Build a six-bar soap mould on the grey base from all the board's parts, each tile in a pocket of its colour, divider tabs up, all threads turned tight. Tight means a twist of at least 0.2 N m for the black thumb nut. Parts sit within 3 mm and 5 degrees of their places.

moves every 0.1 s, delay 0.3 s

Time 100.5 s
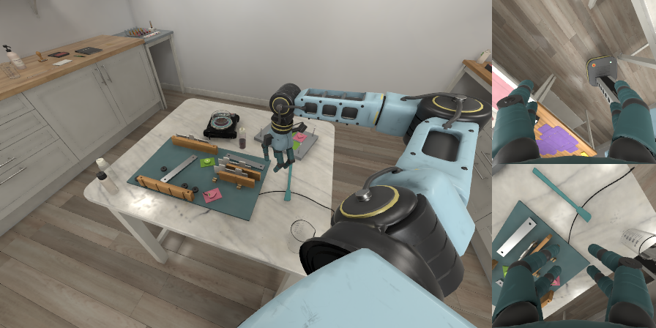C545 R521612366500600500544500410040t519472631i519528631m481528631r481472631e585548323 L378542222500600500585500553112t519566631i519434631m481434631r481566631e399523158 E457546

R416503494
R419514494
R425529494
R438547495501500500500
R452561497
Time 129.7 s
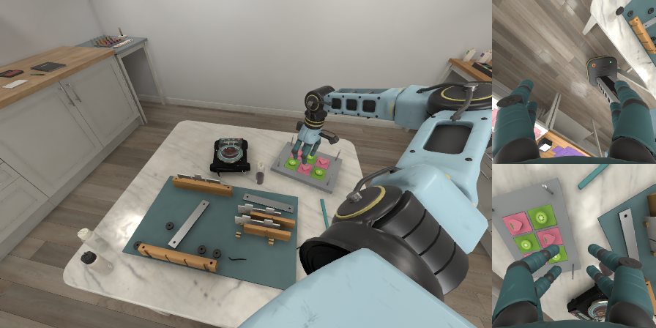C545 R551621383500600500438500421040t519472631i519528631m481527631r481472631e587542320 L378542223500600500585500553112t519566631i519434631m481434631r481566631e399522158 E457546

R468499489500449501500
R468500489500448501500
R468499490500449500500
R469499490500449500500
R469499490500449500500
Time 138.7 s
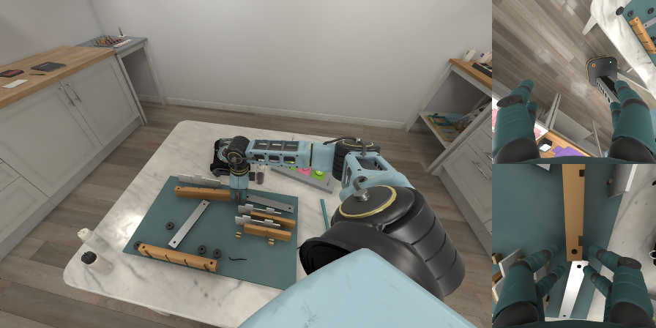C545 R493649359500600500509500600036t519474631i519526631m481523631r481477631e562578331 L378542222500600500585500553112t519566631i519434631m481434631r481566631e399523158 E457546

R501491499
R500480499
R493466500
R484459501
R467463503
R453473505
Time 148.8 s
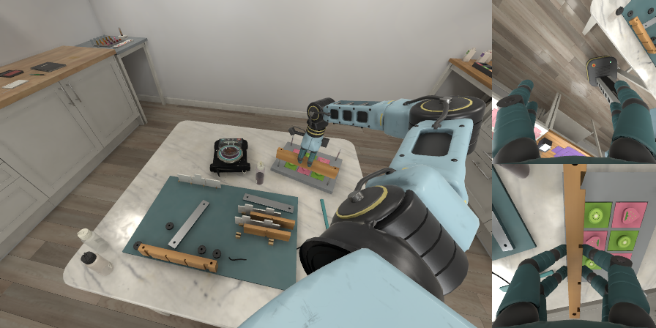C545 R557633388500600500548500588014t519486630i519516630m481515630r481486630e586548322 L378542222500600500585500553112t519566631i519434631m481434631r481566631e399523158 E457546

R500521498
R500519498
R500516498
R500512498
hold
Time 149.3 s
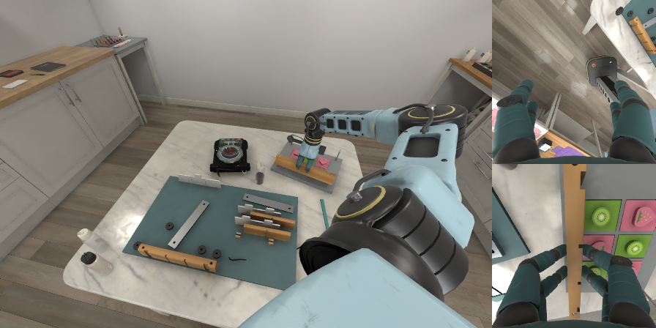C545 R557642387500600500548500588014t519486630i519516630m481515630r481486630e584553324 L378542222500600500585500553112t519566631i519434631m481434631r481566631e399523158 E457546

R500502498
hold
hold
hold
R500500498t500511495i500480491m500481491r500518492
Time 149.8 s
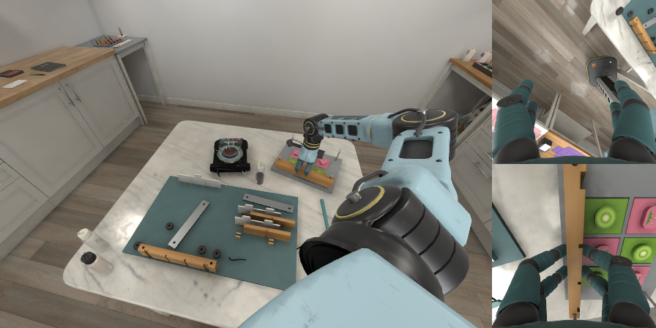C545 R557647387500600500548500588014t519486630i519516630m481515630r481486630e583556324 L378542222500600500585500553112t519566631i519434631m481434631r481566631e399523158 E457546

Rt500500501i500501500m500501500r500500501
Rt500498500i500502500m500502500r500498500
Rt500496500i500504500m500504500r500496500
hold
Rt500497500r500497500
Rt500498500
Rt500498500i500501500m500501500r500498500
Rt500498500r500498500
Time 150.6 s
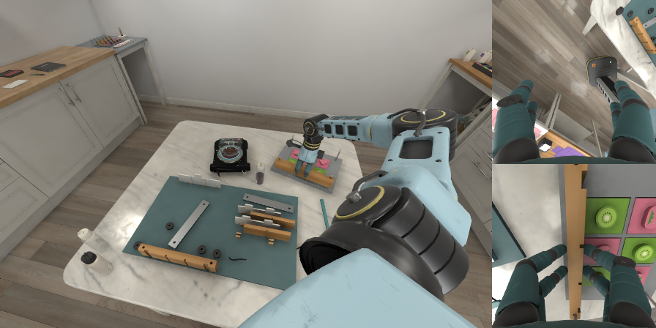C545 R557647387500600500548500588023t519482630i519520631m481520631r481482630e583556324 L378542222500600500585500553112t519566631i519434631m481434631r481566631e399523158 E457546

Ri500501500m500501500r500498500
Rt500498500m500501500
Rt500499500
Rt500499500
Rt500500501r500499500
R500497499t500496500i500505500m500505500r500495500
R500488499t500496500
R498478497i500504500
R487468489500499500500
R472465478500498500500
R456471465500497500500
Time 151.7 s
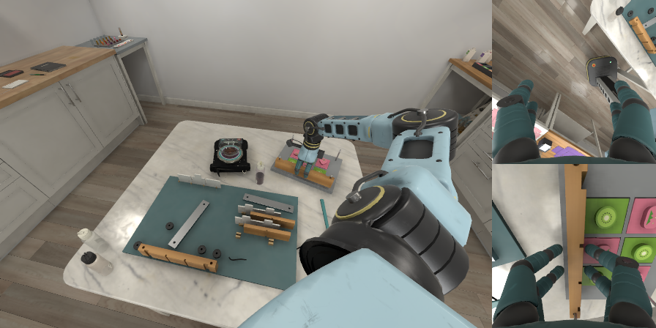C545 R557646387500600500548500588033t519476631i519525631m481525631r481476631e583555324 L378542222500600500585500553112t519566631i519434631m481434631r481566631e399523158 E457546

R445481456499496500500
R439490451499495501500
R436495450499495501500
R435498450499495501500
R435499450500495501500
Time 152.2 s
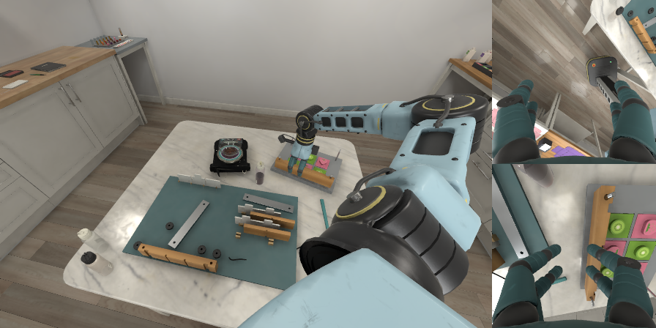C545 R545634378501600501546499589036t519474631i519526631m481526631r481474631e586547322 L378542223500600500585500553112t519566631i519434631m481434631r481566631e399523158 E457546

R435499449500495501500
R436499449500495501500
R436499449499495501500e472543515
R436499450500495501500e462545516
R435499450500495500500
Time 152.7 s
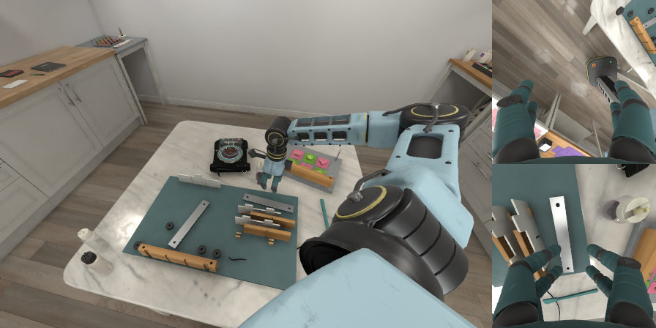C545 R518633358500600501539499592036t519474631i519526631m481526631r481474631e583554325 L378542223500600500585500553112t519566631i519434631m481434631r481566631e399523158 E457546

R436499450500495500500
R436499450500495500500
R436499450500495501500
R436499450500495501500
R436499450500495501500
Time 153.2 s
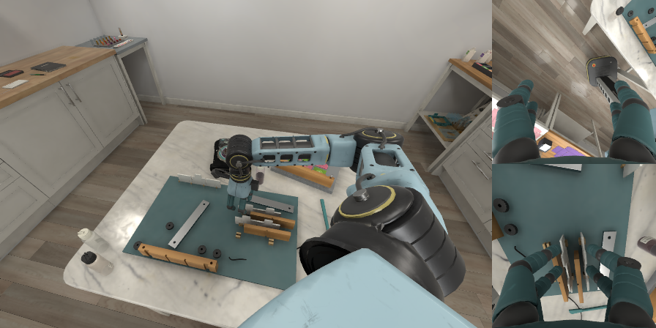C545 R492633337500600500532500595036t519474631i519526631m481526631r481474631e568573331 L378542223500600500585500553112t519566631i519434631m481434631r481566631e399523158 E457546

R437500450500495501500
R438503451500495501500
R444508455500495501500
R453512462500496501500
R469516475
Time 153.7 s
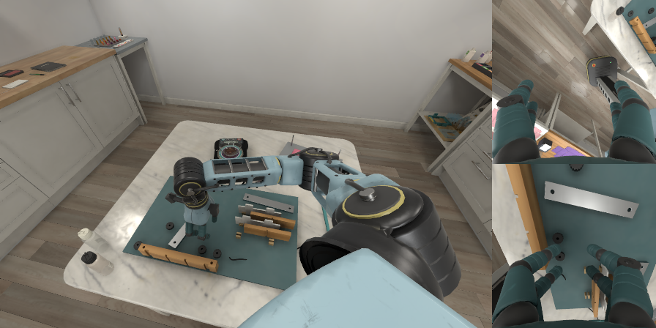C545 R465633317501600500526500597036t519474631i519526631m481526631r481474631e540587331 L378542222500600500585500553112t519566631i519434631m481434631r481566631e399523158 E457546

R484518486
R495514495
hold
hold
hold
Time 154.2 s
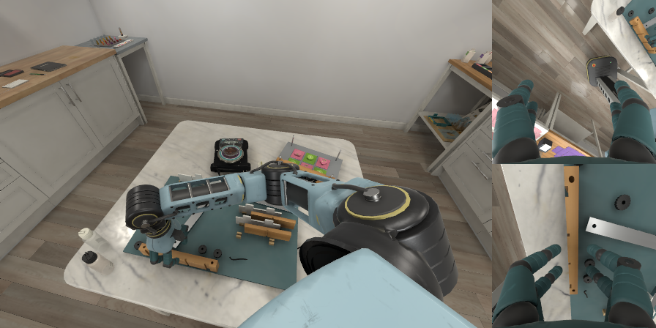C545 R447638304501600501521499598036t519474631i519526631m481526631r481474631e520591325 L378542222500600500585500553112t519566631i519434631m481434631r481566631e400523158 E457546

hold
hold
R502500500
hold
R504501501
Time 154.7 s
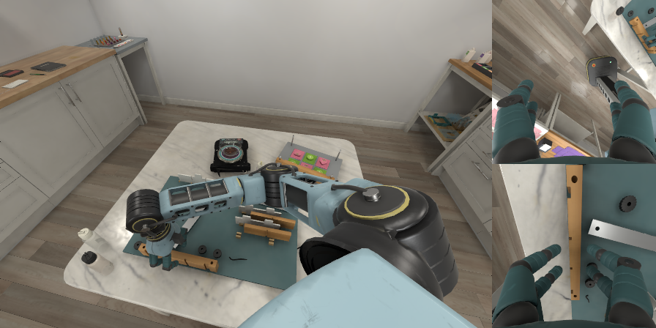C545 R446640303500600500521500598036t519474631i519526631m481526631r481474631e520592325 L378542222500600500585500553112t519566631i519434631m481434631r481566631e400523158 E457546

hold
hold
hold
R502505501
R503511501
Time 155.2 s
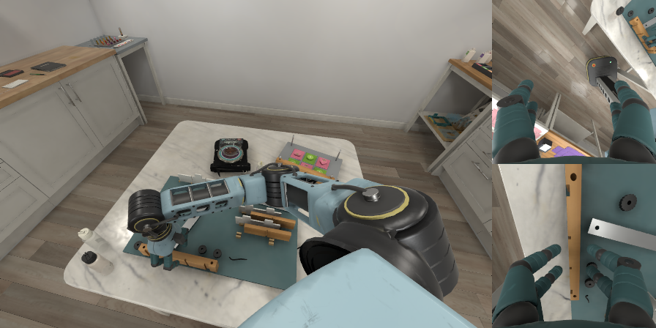C545 R447641303500600500521500598036t519474631i519526631m481526631r481474631e520592325 L378542222500600500585500553112t519566631i519434631m481434631r481566631e400523158 E457546

R503517501
R502520500
R502518500
R502515500
hold
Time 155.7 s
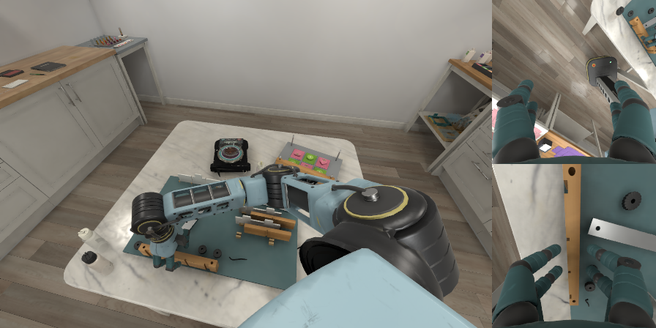C545 R447645304500600500521500598036t519474631i519526631m481526631r481474631e521593325 L378542222500600500585500553112t519566631i519434631m481434631r481566631e400523158 E457546

R501504500
hold
hold
hold
hold
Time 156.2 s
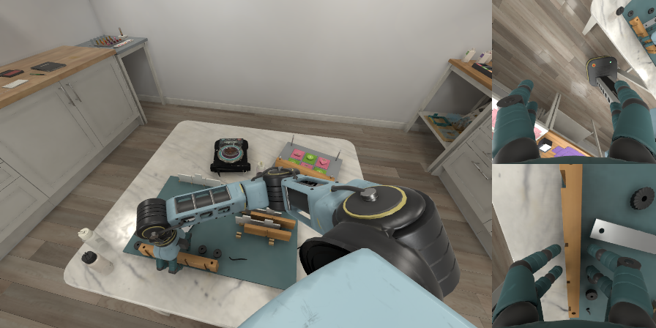C545 R448650304500600500521500598036t519474631i519526631m481526631r481474631e522594324 L378542222500600500585500553112t519566631i519434631m481434631r481566631e400523158 E457546

hold
R501499500
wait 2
Rt500504500i500495500m500496500r500504500
hold
Rm500496500
Rt500504500i500496500m500496500r500504500
Ri500496500m500496500
Rt500504500i500496500m500496500r500504500
Rt500504500i500496500m500496500r500504500
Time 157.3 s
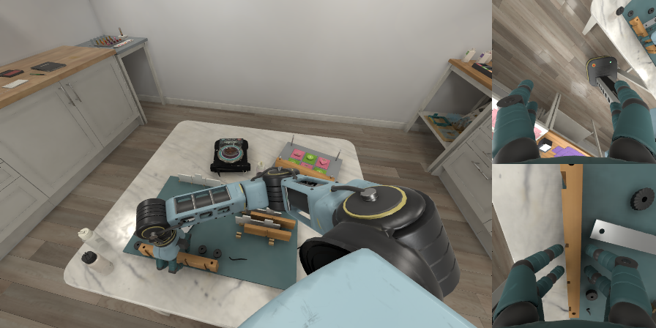C545 R447650304500600500521500598028t519478631i519522631m481523631r481477631e522594323 L378542222500600500585500553112t519566631i519434631m481434631r481566631e400523158 E457546

Ri500496500m500496500
Rt500504500i500496500m500496500r500504500
Rt500499500i500501500m500496500
Rt500503499i500494498m500495498r500505499
Rt500513495i500479491m500481492r500519492
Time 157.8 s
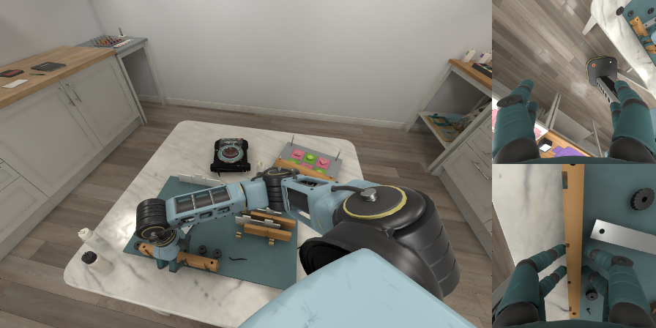C545 R447650304500600500521500598018t519483631i519517631m481517631r481482631e522594324 L378542222500600500585500553112t519566631i519434631m481434631r481566631e400523158 E457546

Rt500522490i500467482m500469483r500531483
Rt500523488i500465479m500466479r500534479
hold
Rr500533480
hold
hold
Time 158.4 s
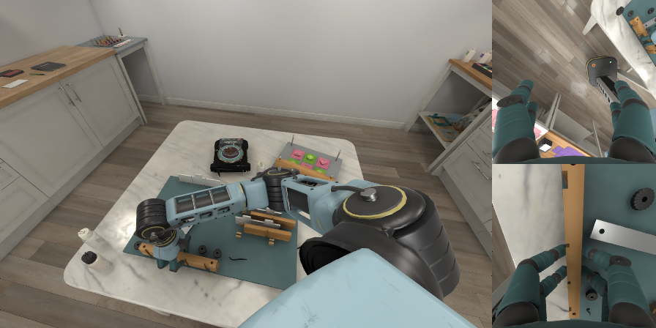C545 R447650304500600500521500598014t519485630i519515631m481515630r481485630e522594323 L378542222500600500585500553112t519566631i519434631m481434631r481566631e400523158 E457546

R501488500e499500500
R502474500
R505454502500501500500
R511439506500502500500e502479517
R523433513500503500500e511462529
R535434521500505500500e525450536
R549447529500508499500e543454532
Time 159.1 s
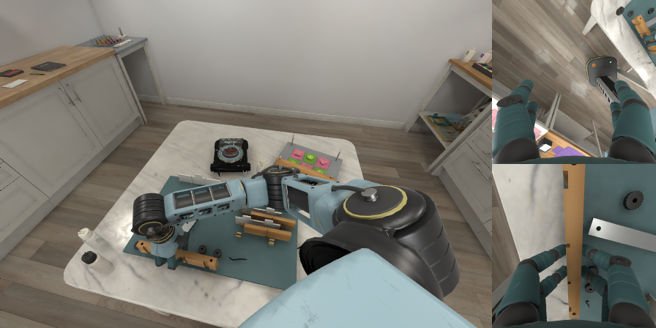C545 R448643304500600500521500598014t519485630i519515631m481515630r481485630e522593324 L378542222500600500585500553112t519566631i519434631m481434631r481566631e400523158 E457546

R560461536499510499500e560464523
R568477540499511499500
R572489542499511499500
R573495543500512499500
R572498542500511499500
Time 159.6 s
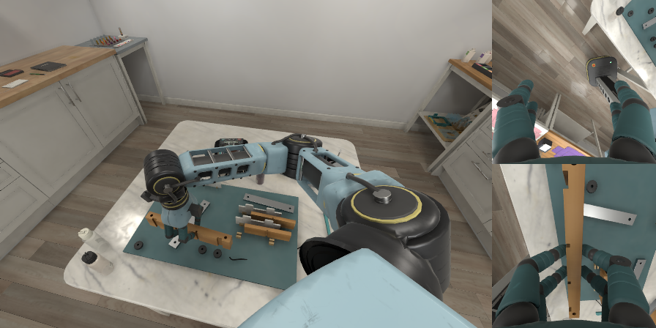C545 R462619313499600500529500596014t519485630i519515631m481515630r481485630e534577336 L378542222500600500585500553112t519566631i519434631m481434631r481566631e400523158 E457546

R566497539500511499500
R558496534500509499500
R545494526501507499500
R531494518501505499500
R518495510
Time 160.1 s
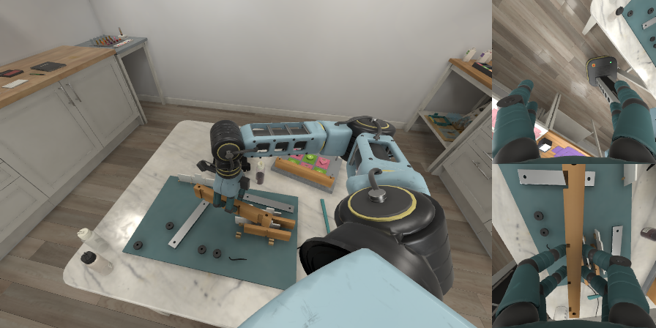C545 R490616330499600500544501590014t519485630i519515631m481515630r481485630e567564334 L378542222500600500585500553112t519566631i519434631m481434631r481566631e399523158 E457546

hold
hold
hold
hold
hold
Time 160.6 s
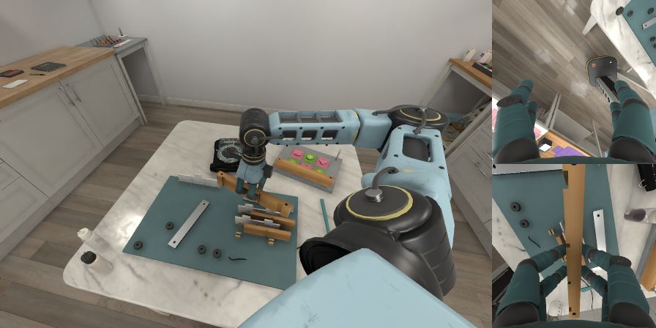C545 R503614338500600500550500587014t519485630i519515631m481515630r481485630e579556328 L378542223500600500585500553112t519566631i519434631m481434631r481566631e399522158 E457546

hold
hold
R500499499
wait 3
B498500501
B492500503
B484500506
B476499510
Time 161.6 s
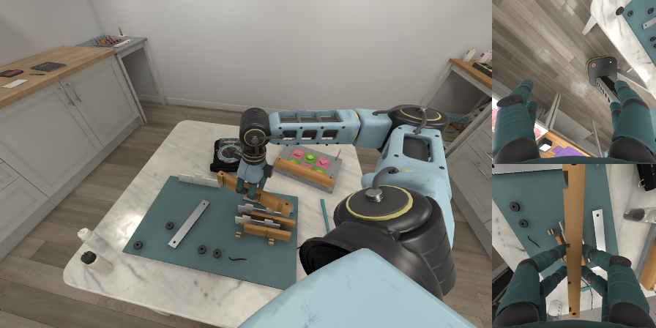C545 R503614338500600500550500586014t519485630i519515631m481515630r481485630e579556328 L378542222500600500585500553112t519566631i519434631m481434631r481566631e399522158 E457546

B468499513
B460499516
B454499519
Rt500521490i500466478 B448498522
B443498524
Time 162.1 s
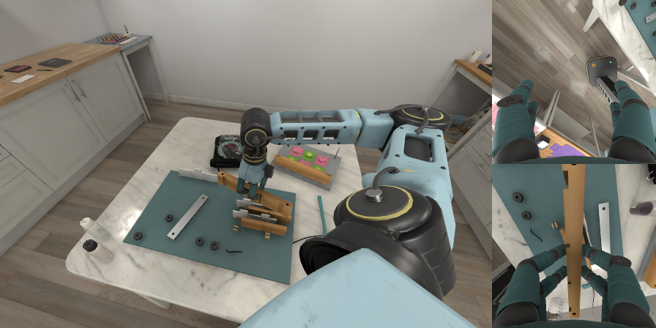C545 R503614337500600500550500586014t519485630i519515631m481515630r481485630e580555327 L378542222500600500585500553112t519566631i519434631m481434631r481566631e400523157 E457546

B438497525
B434497527
B432497528
B431497529
B430497529
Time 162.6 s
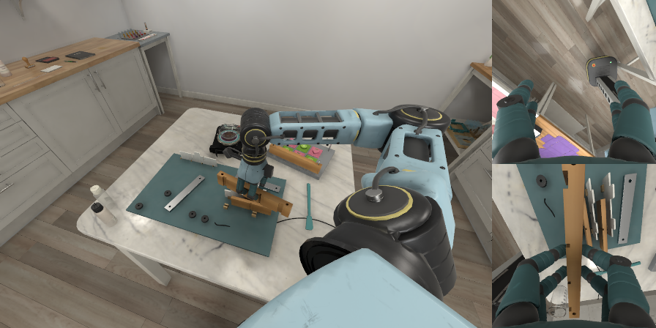C545 R503614337500600500550500586014t519485630i519515630m481515630r481485630e580556328 L378542222500600500585500553112t519566631i519434631m481434631r481566631e400523157 E457546

B430497529
B432497528
B435498527
B438498525
B442498523
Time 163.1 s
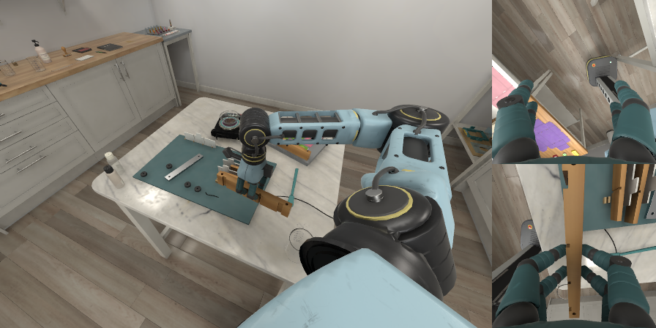C545 R503614338500600500550500586014t519485630i519515630m481515630r481485630e579556328 L378542222500600500585500553112t519566631i519434631m481434631r481566631e399522158 E457546

B448498522
B454498520
R500500500 B460499516
B467499513
B476499510
